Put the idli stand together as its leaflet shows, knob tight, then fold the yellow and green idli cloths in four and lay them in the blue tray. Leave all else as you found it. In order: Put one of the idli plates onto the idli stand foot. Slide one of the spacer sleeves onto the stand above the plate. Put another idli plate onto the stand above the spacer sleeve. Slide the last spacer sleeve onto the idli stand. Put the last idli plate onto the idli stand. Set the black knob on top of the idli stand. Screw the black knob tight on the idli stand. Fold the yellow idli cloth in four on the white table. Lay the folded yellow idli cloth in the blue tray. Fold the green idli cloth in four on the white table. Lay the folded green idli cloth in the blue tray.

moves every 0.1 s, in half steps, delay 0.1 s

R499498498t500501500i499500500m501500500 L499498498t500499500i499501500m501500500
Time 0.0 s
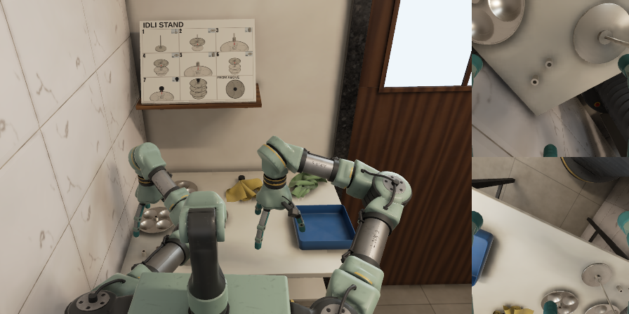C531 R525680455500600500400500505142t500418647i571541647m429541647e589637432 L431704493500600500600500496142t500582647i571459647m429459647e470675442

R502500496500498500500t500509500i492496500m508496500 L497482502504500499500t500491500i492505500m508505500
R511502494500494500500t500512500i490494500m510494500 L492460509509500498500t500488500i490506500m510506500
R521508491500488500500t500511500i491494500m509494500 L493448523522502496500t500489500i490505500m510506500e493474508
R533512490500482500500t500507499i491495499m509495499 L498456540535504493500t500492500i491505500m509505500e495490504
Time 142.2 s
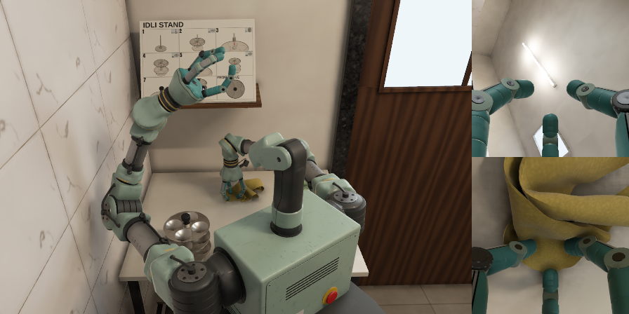C531 R494737570500600500529500404034t500475646i522512647m479513647e550666528 L493565469580440497474460588040t500528646i524486647m476486646e423662450

hold
Ri500501500
R500500497
R500502497
hold
R501502494
Rt500504500i496498500m503498500
Rm504497500
Rt500504500i496498500
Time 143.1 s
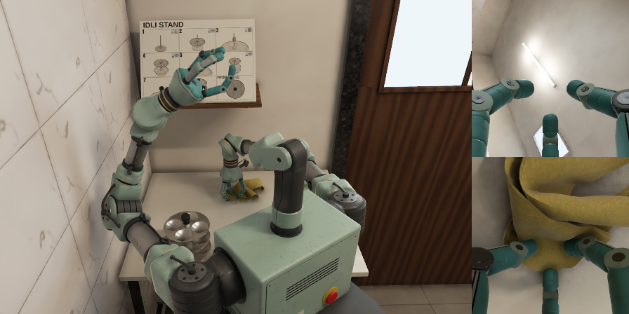C531 R494737570500600500529500404030t500477646i520512646m480512646e550667528 L493565469580440497474460588040t500528646i524486647m476486646e423662450

Rt500504500i496498500m504498500
R502504499t500504500i496498500m504498500
Rt500504500m504498500
Rt500504500i497498500m504498500
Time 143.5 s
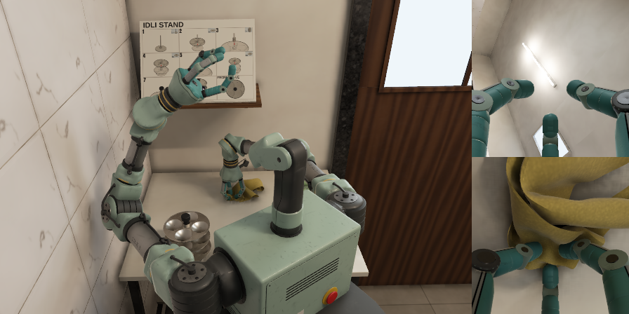C531 R493737570500600500529500404020t500482646i515509646m485509646e550667528 L493565469580440497474460588040t500528646i524486647m476486646e423663450

R502502496t500504500i497498500m503498500
Rt500504500m503498500
R502504496t500504501i497498501m503498501
Rt500504501i497498501m503498501
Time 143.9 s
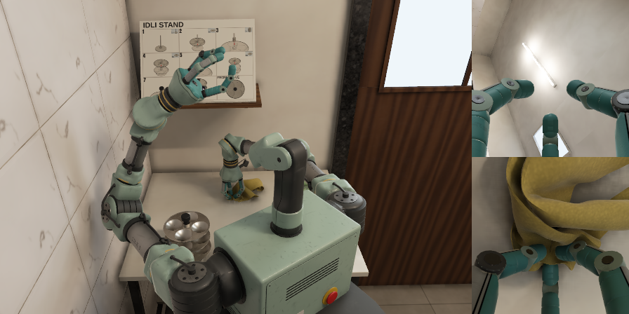C531 R493737570500600500529500404011t500487646i512507646m489507646e550667528 L493565469580440497474460588040t500528646i524486647m476486646e423663450

Rt500504500i497498500m504498500
R502504496t500505500i496497500m504497500
Rt500506500i496497500m505497500
Ri495498500m501500500
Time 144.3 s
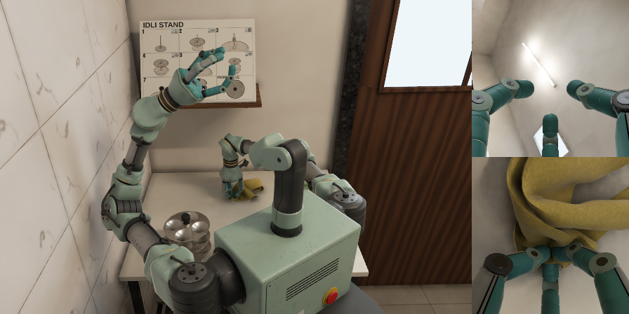C531 R493737570500600500529500404004t500491648i510505647m491505648e550667528 L493565468580440497474460588040t500528646i524486647m476486646e423663450

R504504495t500501499i494497499
Ri493497499
R504504495t500505497i495498497m505496497
Rt500511496i490495494m512493494
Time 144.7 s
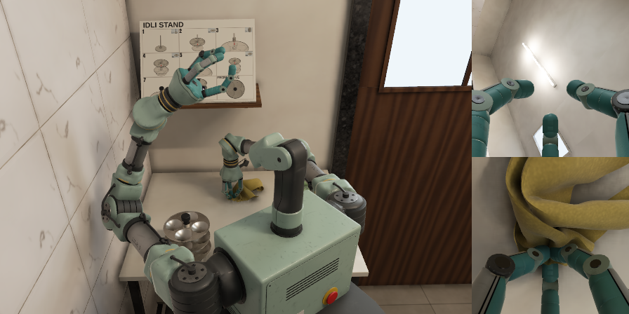C531 R494737570500600500529500404002t500492647i507503648m490505648e550667528 L493565469580440497474460588040t500528646i524486647m476486646e423663450

Rt500515492i485492489m518490489
Rt500516491i483491488m520489487
hold
Rm519488488
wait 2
R504480492
R507460482
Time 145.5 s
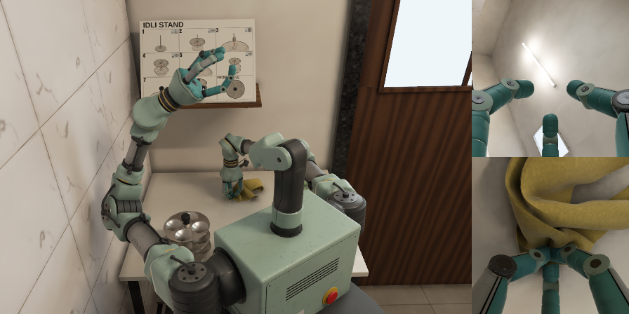C531 R494736570500600500529500404000t500493647i506502646m491506647e550666528 L493565469580440497474460588040t500528646i524486647m476486646e423662450

R518458451
R530470417500502500500
R537474391
R535464385
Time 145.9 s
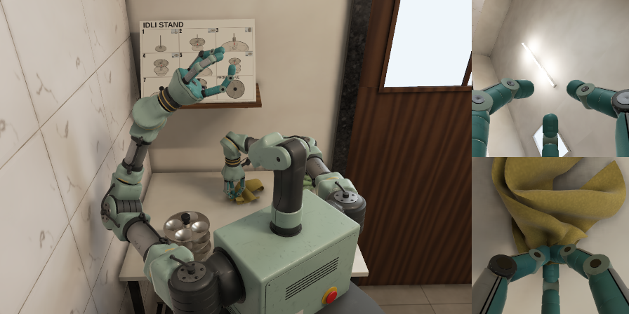C531 R496732562500600500529500404000t500493647i506502646m491506647e557663530 L493565469580440497474460588040t500528646i524486647m476486646e423662450

R520432404499502498500
R506404425
R493380448499502498500
R487372457
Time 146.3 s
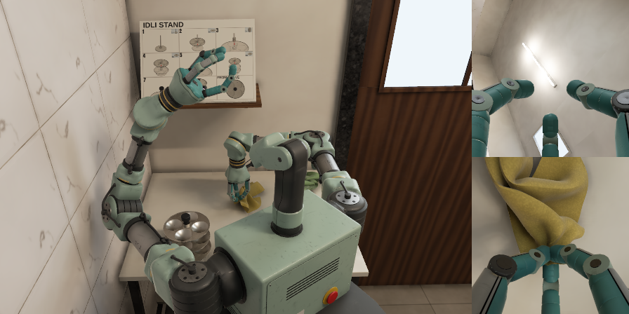C531 R500718546500600501528501404000t500493647i506502646m491506647e569655531 L493565469580440497474460588040t500528646i524486647m476486646e423662450

R485370461497502500500
R486370463
R486370463500504500500
R486370463
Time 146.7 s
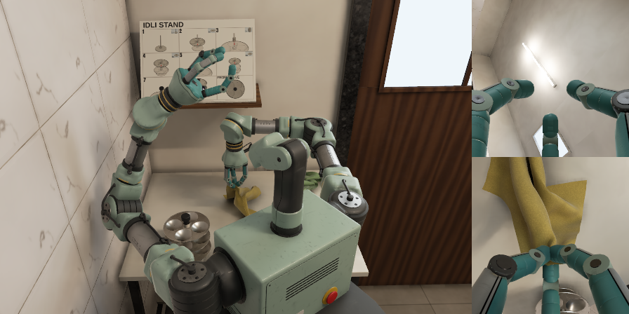C531 R498700541500600500527500404000t500493647i506502646m491506647e567646530 L493565469580440497474460588040t500528646i524486647m476486646e423663450

R486372463
R486372463499502498500
R483372465
R477372467
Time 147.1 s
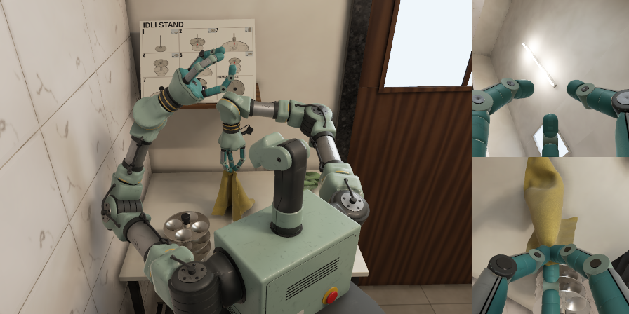C531 R496679535500600500525500403000t500494647i506502646m491506647e565633527 L493565469580440497474460588040t500528646i524486647m476486646e423663450

R465374474500502500500
R457382480
R455402487500502500500
R460426490
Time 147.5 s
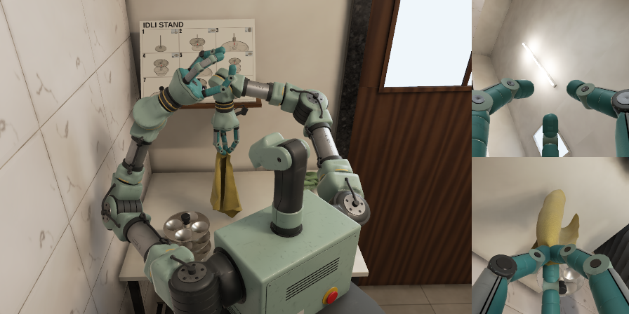C531 R490659532500600500524500403000t500494647i506502646m491506647e558619521 L493565469580440496474460588040t500528646i524486647m476486646e423663450

R474456495
hold
hold
hold
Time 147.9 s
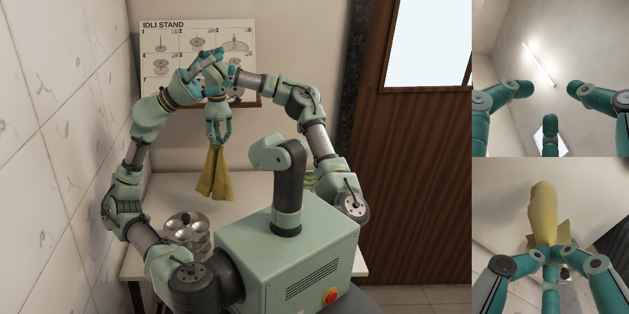C531 R485651531501600500524499403000t500494647i506502646m491506647e551612517 L493565469580440497474460588040t500528646i524486647m476486646e423663450

hold
hold
hold
B498496494
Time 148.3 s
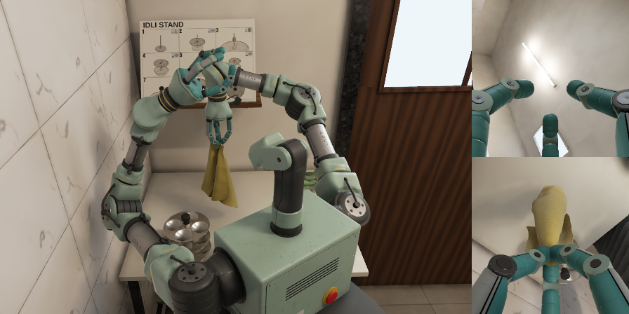C531 R485651531501600500524500403000t500494647i506502646m491506647e551612517 L493565469580440497474460588040t500528646i524486647m476486646e423662450

B492485480
B485470461
B479458446
B475453438
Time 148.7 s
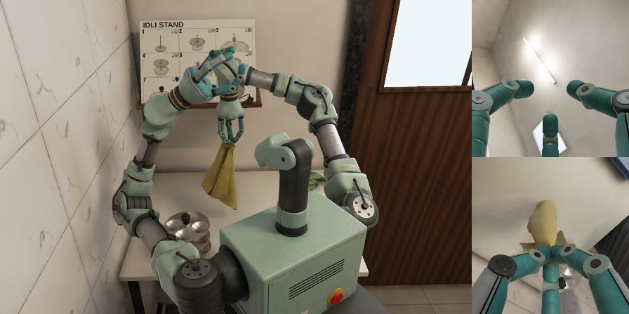C531 R501652534502600500517500402000t500494647i506502646m491506647e564612516 L503565471579440491480460589040t500528646i524486647m476486646e432662456

B475453439
B479460448
B486473465
B494489484
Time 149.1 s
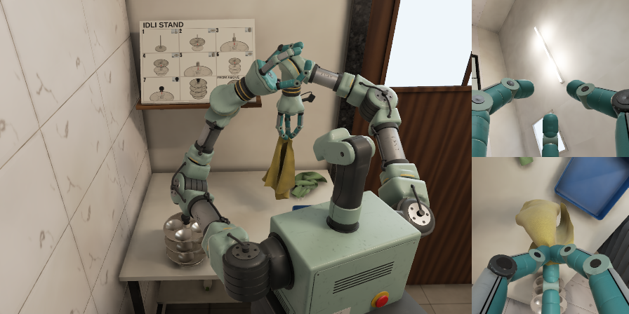C531 R550651539499600500500500400000t500494647i506502646m491506647e607612510 L544565476578441477496460591040t500528646i524486647m476486646e467663475

hold
hold
hold
hold
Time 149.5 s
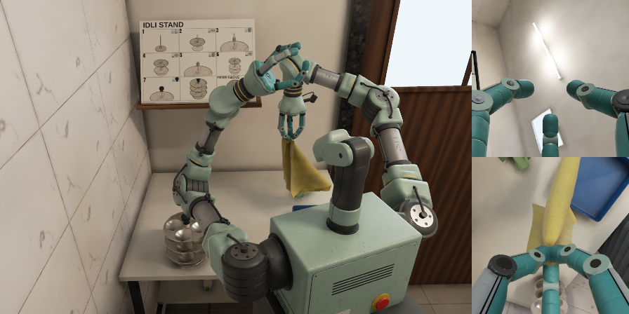C531 R546652539501600499500499400000t500494647i506502646m491506647e608612509 L538565477577440477495460592040t500528646i524486647m476486646e468663476

hold
hold
hold
hold
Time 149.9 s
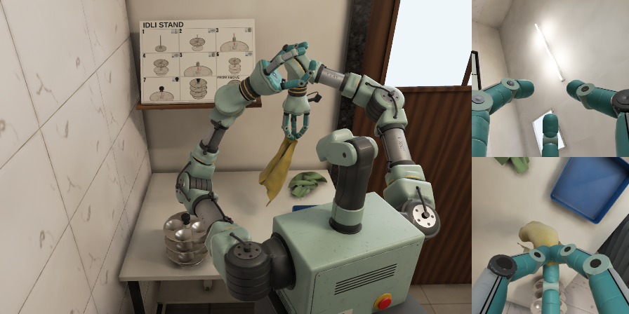C531 R549651539500600500500500400000t500494647i506502646m491506647e609612509 L542565476577441477496460591040t500528646i524486647m476486646e468662476

hold
hold
hold
hold
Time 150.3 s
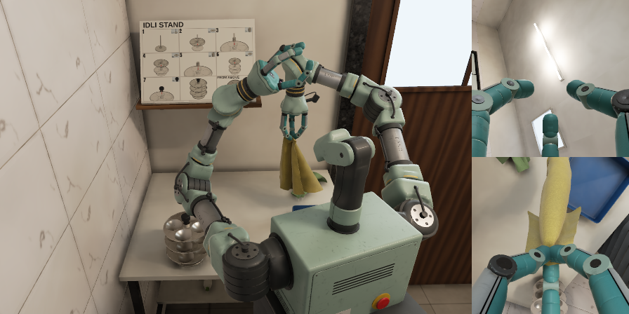C531 R548652539501600499500499400000t500494647i506502646m491506647e609612509 L541565477577440477496460591040t500528646i524486647m476486646e468662476

hold
hold
hold
hold
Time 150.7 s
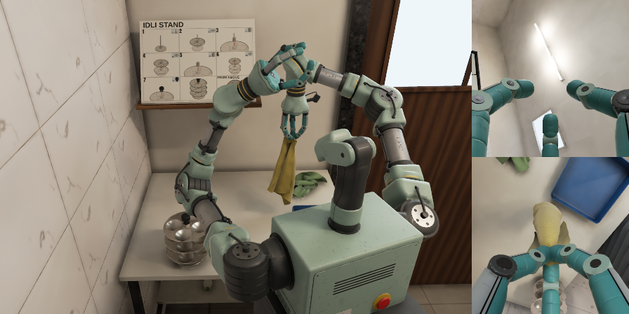C531 R548651539500600500500500400000t500494647i506502646m491506647e609612509 L541565477577440477496460591040t500528646i524486647m476486646e468662476

hold
hold
hold
hold
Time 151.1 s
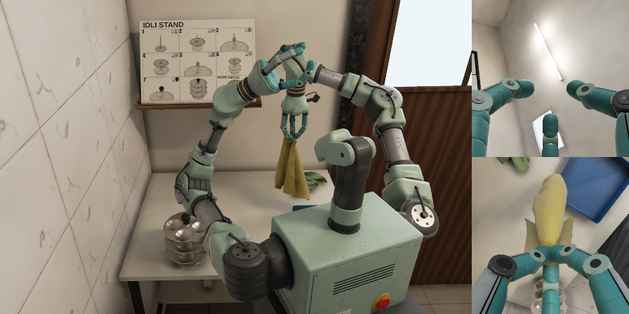C531 R548651539500600500500500400000t500494647i506502646m491506647e609612509 L541565477577440477496460591040t500528646i524486647m476486646e468662476

hold
hold
hold
hold
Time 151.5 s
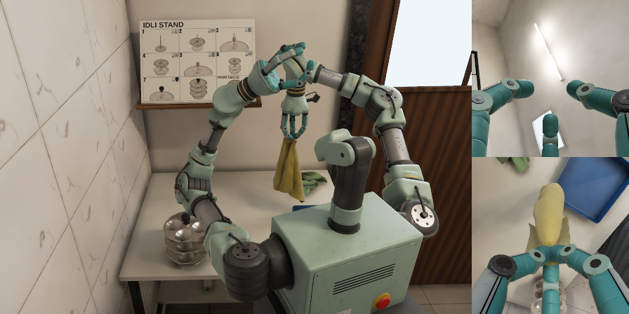C531 R548651539501600500500500400000t500494647i506502646m491506647e609612509 L541565477577440477496460591040t500528646i524486647m476486646e468662476

hold
hold
hold
hold
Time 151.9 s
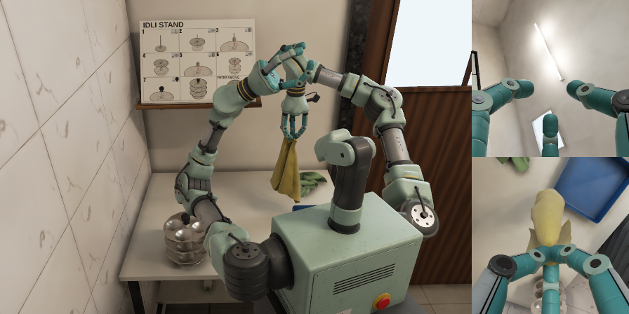C531 R548651539501600500500500400000t500494647i506502646m491506647e609612509 L541565477577440477496460591040t500528646i524486647m476486646e468662476

hold
hold
hold
hold
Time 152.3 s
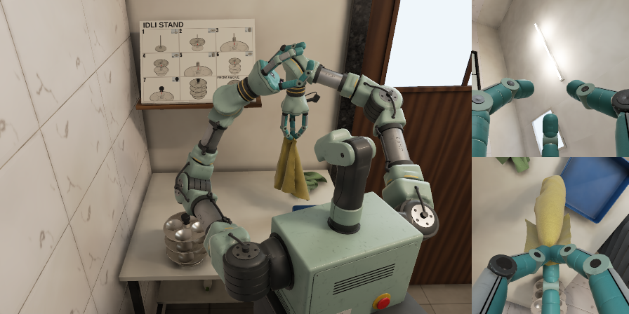C531 R548651539501600500500500400000t500494647i506502646m491506647e609612509 L541565477577440477496460591040t500528646i524486647m476486646e468662476

hold
hold
hold
hold
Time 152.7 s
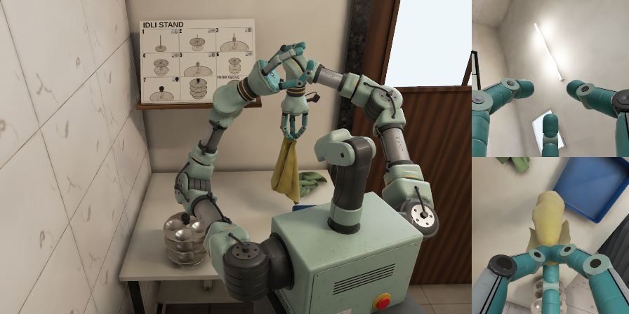C531 R548651539500600500500500400000t500494647i506502646m491506647e609612509 L541565477577440477496460591040t500528646i524486647m476486646e468662476

hold
hold
hold
hold
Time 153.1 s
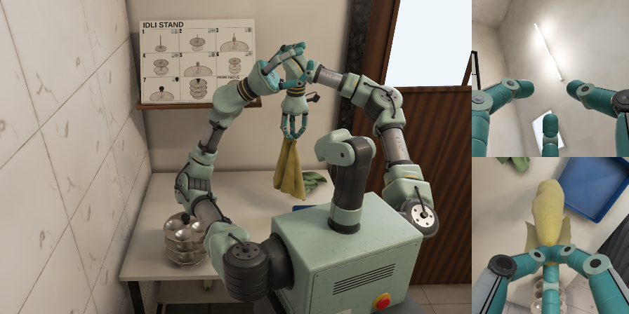C531 R548651539501600500500500400000t500494647i506502646m491506647e609612509 L541565477577440477496460591040t500528646i524486647m476486646e468662476

hold
hold
hold
hold
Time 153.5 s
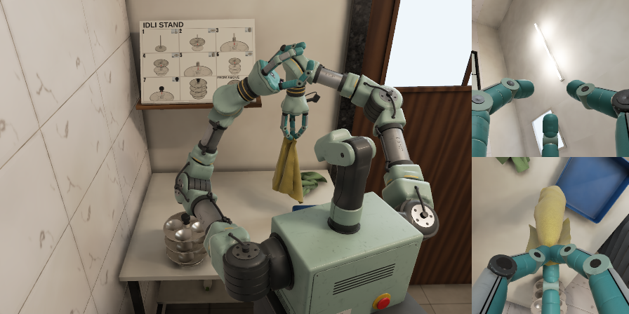C531 R548651539500600500500500400000t500494647i506502646m491506647e609612509 L541565477577440477496460591040t500528646i524486647m476486646e468662476

hold
hold
hold
hold
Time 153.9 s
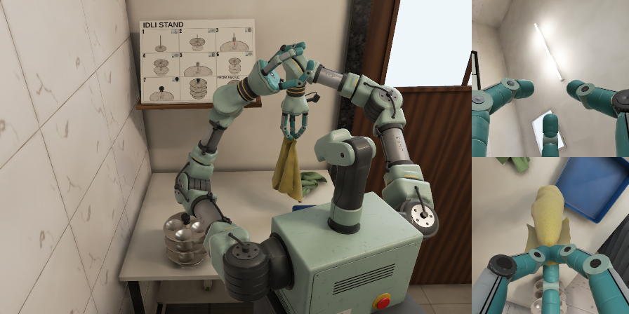C531 R548651539501600500500500400000t500494647i506502646m491506647e609612509 L541565477577440477496460591040t500528646i524486647m476486646e468662476

hold
hold
hold
hold
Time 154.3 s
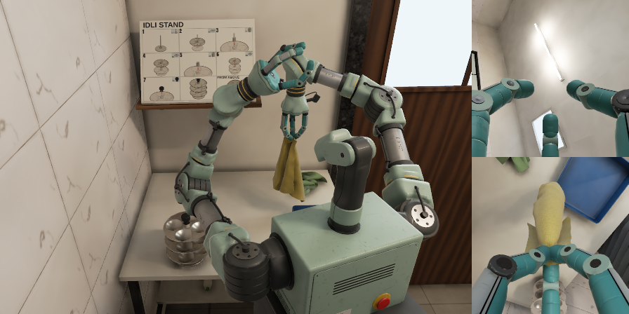C531 R548651539501600500500500400000t500494647i506502646m491506647e609612509 L541565477577440477496460591040t500528646i524486647m476486646e468662476

hold
hold
hold
hold
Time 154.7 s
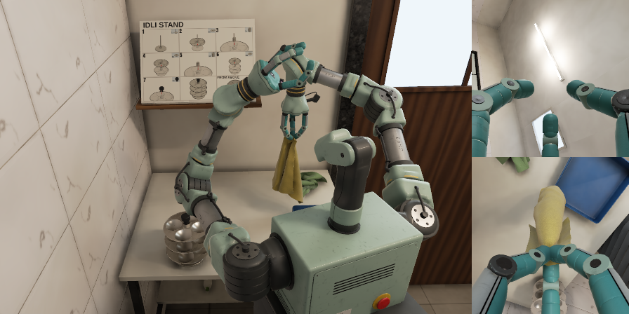C531 R548651539501600500500500400000t500494647i506502646m491506647e609612509 L541565477577440477496460591040t500528646i524486647m476486646e468662476

hold
hold
hold
hold
